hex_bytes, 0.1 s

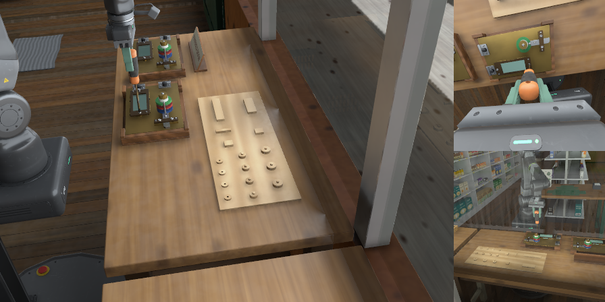R -297 618 1213, 0 100 0, 8 0 -100, 31. Base. Camera 815, -3 61 79, 100 4 0

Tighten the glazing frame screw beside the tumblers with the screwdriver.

8008008008017FF8A7FFE800800800
